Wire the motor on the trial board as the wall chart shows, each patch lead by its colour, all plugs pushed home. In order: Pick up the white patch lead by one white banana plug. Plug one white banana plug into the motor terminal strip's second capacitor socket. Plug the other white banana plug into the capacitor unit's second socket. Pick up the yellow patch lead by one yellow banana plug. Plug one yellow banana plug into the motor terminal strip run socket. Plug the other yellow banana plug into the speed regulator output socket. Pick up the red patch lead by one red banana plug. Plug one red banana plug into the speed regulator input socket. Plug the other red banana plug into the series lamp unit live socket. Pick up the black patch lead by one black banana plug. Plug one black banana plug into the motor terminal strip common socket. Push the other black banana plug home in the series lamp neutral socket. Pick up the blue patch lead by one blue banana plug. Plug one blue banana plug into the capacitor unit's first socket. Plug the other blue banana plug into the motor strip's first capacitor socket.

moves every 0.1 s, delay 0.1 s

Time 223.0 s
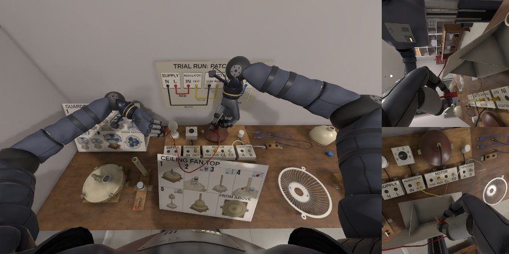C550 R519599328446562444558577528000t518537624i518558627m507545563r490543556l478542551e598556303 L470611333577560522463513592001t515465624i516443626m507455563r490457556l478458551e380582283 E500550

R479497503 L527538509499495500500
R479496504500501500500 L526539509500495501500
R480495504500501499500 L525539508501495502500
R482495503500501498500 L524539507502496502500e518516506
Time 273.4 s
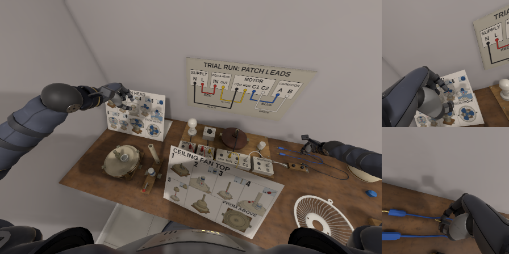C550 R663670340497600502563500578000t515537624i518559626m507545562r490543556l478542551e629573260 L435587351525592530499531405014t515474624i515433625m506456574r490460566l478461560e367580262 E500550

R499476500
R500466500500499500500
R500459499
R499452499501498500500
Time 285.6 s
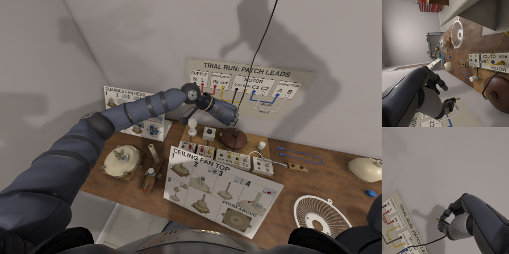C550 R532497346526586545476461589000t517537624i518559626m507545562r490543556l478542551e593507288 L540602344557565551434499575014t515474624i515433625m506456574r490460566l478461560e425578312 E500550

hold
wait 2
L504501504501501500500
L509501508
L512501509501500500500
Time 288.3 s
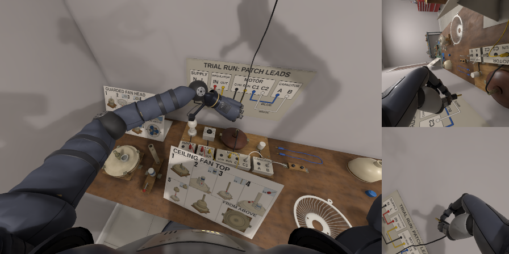C550 R532497346526586545476461589000t517537624i518559626m507545562r490543556l478542551e593507288 L547603350557564552435497576000t515461624i517452625m506456572r490460564l479460558e434578313 E500550

Lm500500497r500500497l500500498
Lt502486495m500500497r500500497l500500498
Lm500500497r500500497l501499498
Rt502518494i501480492 Lm500500497r500499497l501499498
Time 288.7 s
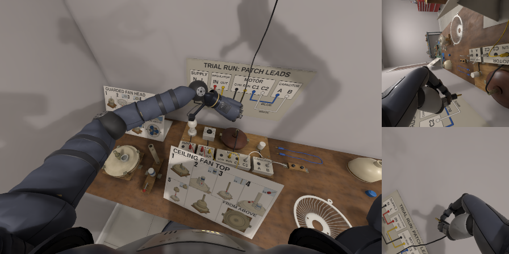C550 R532497346526586545476461589000t517537624i518559626m507545562r490543556l478542551e593507288 L547603350557564552435497576000t515461623i517452625m506456569r490460560l479460555e434578313 E500550

Lt501494498i501506498m500500497r500499497l500499498
Lt500500499i501500500m500500497r500499497l500500498
Lm500499498r500499499l500499499
Lt500500499i500499500m500499500
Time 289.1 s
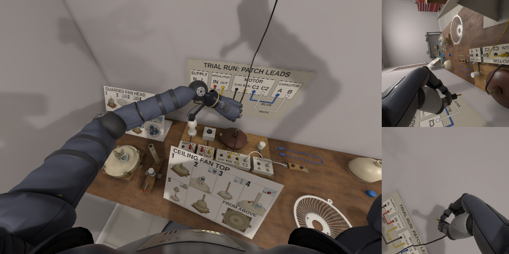C550 R532497346526586545476461589000t516537625i518559626m507545562r490543556l478542551e593507288 L547603350557564552435497576000t515462623i518451625m506456565r490459557l479459552e434578313 E500550

Lt500504500i499493501m500500504r500501502l500500503
Lt500510501i498485501m500500506r500501506l500501503
Lt500512501i498483500m500500506r500501505l501502506
Lm500500506l500501504
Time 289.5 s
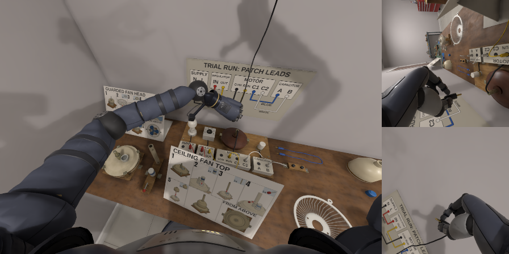C550 R532497346526586545476461589000t516537625i518559626m507545562r490543556l478542551e593507288 L547603350557564552435497576005t515469624i517441626m506456569r490460561l478460555e434578313 E500550

Li499494500m500500502r500500502l500501504
Lt500501500m500500502r500500502
Lm500501501
Lr500500502
hold
L497500497
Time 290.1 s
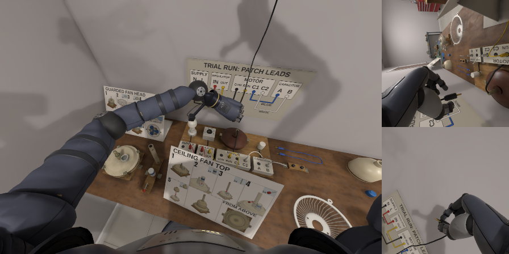C550 R532497346526586545476461589000t516537625i518559626m507545562r490543556l478542551e593507288 L547603350557564552435497576016t515475624i515432626m507456574r490460565l478461560e434578313 E500550

L491499491500498500500t500499501
L487498486500496500500e479493499
L486495483500494500500t500499500e476489499
L489493481500491500500e480487500
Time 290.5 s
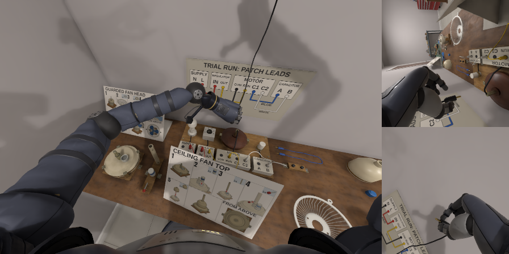C550 R532498346526586545476461589000t516537625i518559626m507545562r490543556l478542551e593507288 L543603346556564553433497574015t515474625i515432626m507457574r490460566l478461560e429577312 E500550

L494490480500487500500e485485501
L498488480500485499500
L502487482500484499500
L505487484500484499500
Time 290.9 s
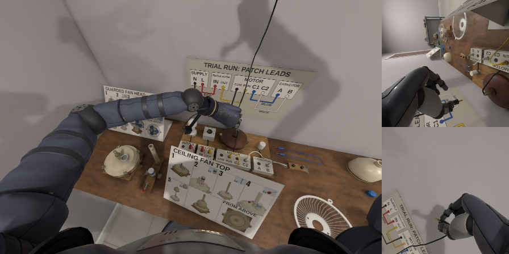C550 R532497346526586545476461589000t516537625i518559626m507545562r490543556l478542551e593507288 L540599339546563563420497561014t515474624i515432626m507457574r490460566l478461560e422571313 E500550

L508487487500484499500
L509487488500483499500
L509486489500483499500
L509486490500483499500
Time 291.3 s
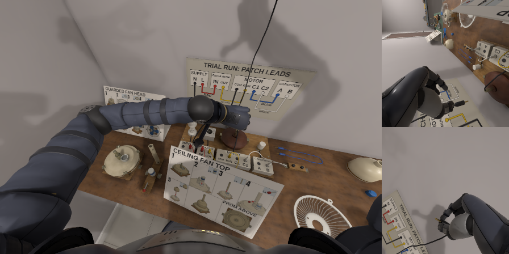C550 R532497346526586545476461589000t516537625i518559626m507545562r490543556l478542551e593507288 L542593333530562572408498539015t515474624i515432626m507457574r490460566l478461560e428573314 E500550

L509487490501483500500
L509488490501485500500
L507491493501487499500
L504494496500490499500
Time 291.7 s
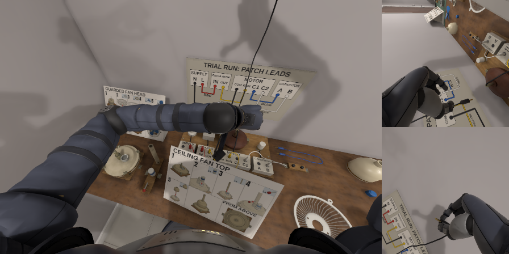C550 R532497346526586545476461589000t516537625i518559626m507545562r490543556l478542551e593507288 L545587329512562578401499516015t515474624i515432626m507457574r490460566l478461560e441573314 E500550

hold
hold
hold
hold
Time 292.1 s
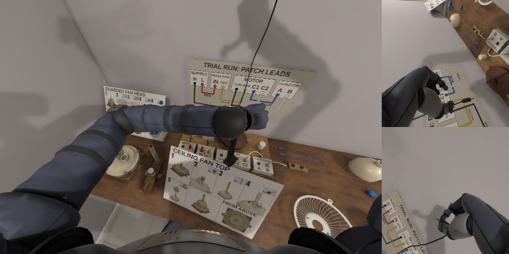C550 R532497346526586545476461589000t516537625i518559626m507545562r490543556l478542551e593507288 L546586328505562578400500507015t515474624i515432626m507457574r490460566l478461560e445573314 E500550

hold
hold
hold
hold
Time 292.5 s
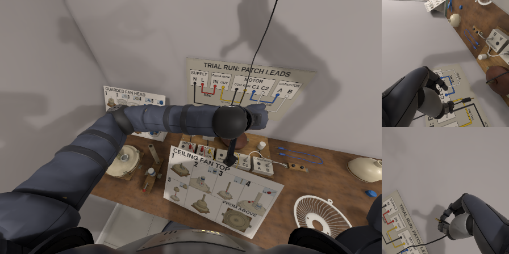C550 R532497346526586545476461589000t516537625i518559626m507545562r490543556l478542551e593507288 L546586328506562578400500507015t515474624i515432626m507457574r490460566l478461560e445573314 E500550

hold
hold
L501499505499504501500
L502499511499509502500
L500501516499514503500
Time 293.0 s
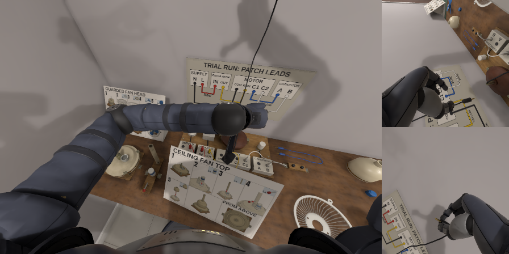C550 R533497346526586545476461589000t516537625i518559626m507545562r490543556l478542551e593507288 L546586329508562578401499511015t515474624i515432626m507457574r490460566l478461560e444573315 E500550

L497505520498517503500
L494509520499520502500
L491514518500523502500
L488517515501523501500
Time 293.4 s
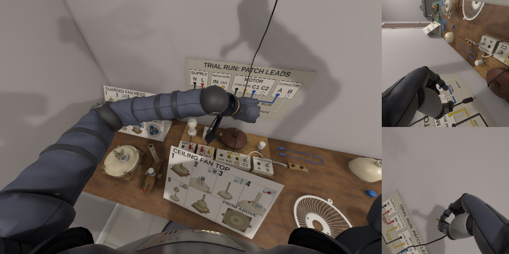C550 R532497346526586545476461589000t516537625i518559626m507545562r490543556l478542551e593507288 L546589337526564572408495538015t515474624i515432626m507457574r490460566l478461560e436570315 E500550

L488517513501521500500
L489516510500520500500
L490515508500518500500
L491515507500517500500
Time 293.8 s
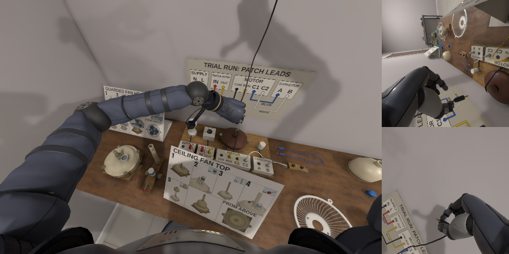C550 R532497346526586545476461589000t516537625i518559626m507545562r490543556l478542551e593507288 L542596342547564561424494564015t515474624i515432626m507457574r490460566l478461560e426570314 E500550

L492514506500517499500
L494512505500516499500
L496510505500513499500
L500507505500510499500e509505500
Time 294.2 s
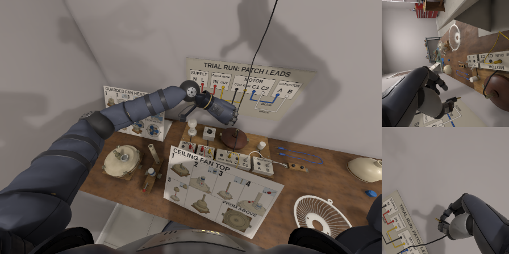C550 R532497346526586545476461589000t516537625i518559626m507545562r490543556l478542551e593507288 L539602344561563548441495581015t515474624i515432626m507457574r490460566l478461560e425577312 E500550

L503505504500508500500
L503502502
hold
hold
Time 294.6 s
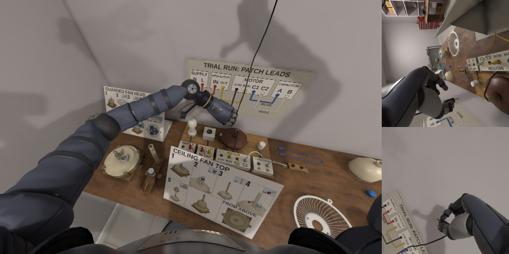C550 R532498346526586545476461589000t516537625i518559626m507545562r490543556l478542551e593507288 L540604345565563542449495586015t515474624i515432626m507457574r490460566l478461560e429579312 E500550

L499500500
hold
hold
hold
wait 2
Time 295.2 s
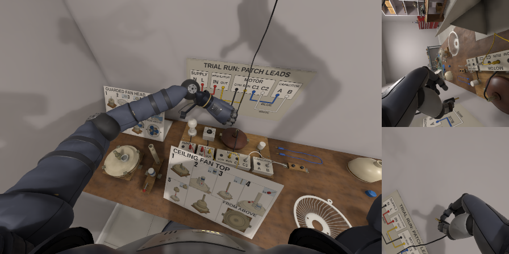C550 R533498346526586545476461589000t516537625i518559626m507545562r490543556l478542551e593507288 L540604345565563543449495586015t515474624i515432626m507457574r490460566l478461560e429579312 E500550

hold
hold
hold
L506499503499500500500
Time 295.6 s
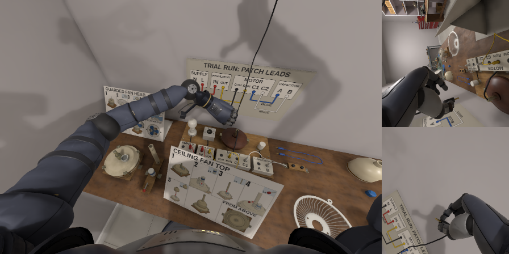C550 R532498346526586545476461589000t516537625i518559626m507545562r490543556l478542551e593507288 L540604345565563543449495586015t515474624i515432626m507457574r490460566l478461560e429579312 E500550

L511499507
L514499508498500500500
L513499508
L512499507
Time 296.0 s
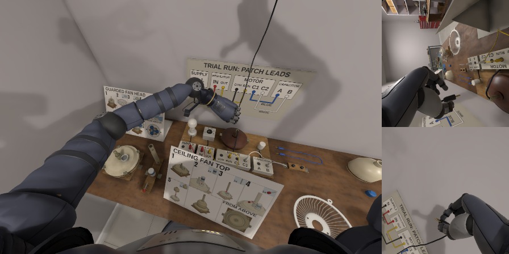C550 R532498346526586545476461589000t516537625i518559626m507545562r490543556l478542551e593507288 L544604348565564541449497586015t515474624i515432626m507457574r490460566l478461560e434579313 E500550

L510500505500500500500
L505500503
hold
L500500500
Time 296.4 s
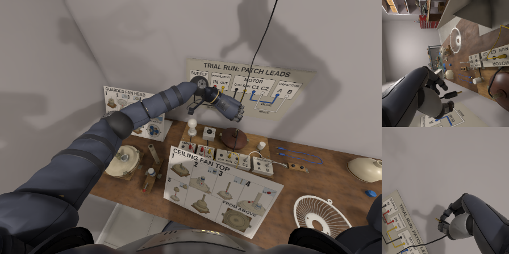C550 R532498346526586545476461589000t516537625i518559626m507545562r490543556l478542551e593507288 L548604350565564541449497586015t515474624i515432626m507457574r490460566l478461560e439578313 E500550

Lt500497500i500504500
Lt500496500i500505500
Lt500496500i500506500
Lt500496500i500506500
